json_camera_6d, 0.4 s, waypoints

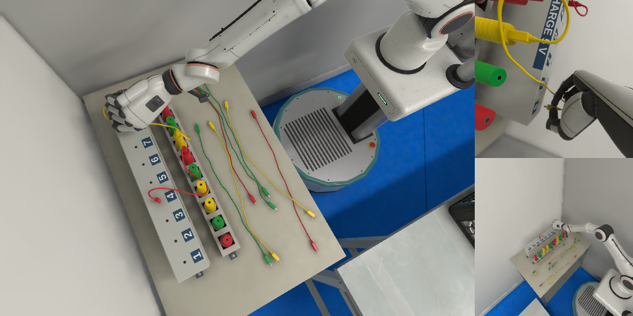R -348 -146 766, -86 -18 47, -36 88 -32, 0, tips 24 53 154, 27 79 157, 9 65 88, -14 62 78, -32 60 71. Base. Camera 891, 7 -31 -95
{"arm": {"position": [-0.348, -0.146, 0.766], "rotation": [0.356, 0.440, 0.824, -0.355, 0.879, -0.316], "gripper": 0.000, "thumb": [0.024, 0.053, 0.154], "index": [0.027, 0.079, 0.157], "middle": [0.009, 0.065, 0.088], "ring": [-0.014, 0.062, 0.078], "little": [-0.032, 0.060, 0.071]}, "base": [0.000, 0.000, 0.000]}

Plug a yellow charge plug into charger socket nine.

{"arm": {"position": [-0.348, -0.143, 0.770], "rotation": [0.332, 0.512, 0.792, -0.348, 0.847, -0.402], "gripper": 0.000, "thumb": [0.026, 0.064, 0.149], "index": [0.028, 0.066, 0.150], "middle": [0.009, 0.065, 0.089], "ring": [-0.015, 0.062, 0.079], "little": [-0.030, 0.059, 0.072]}, "base": [0.000, 0.000, 0.000]}
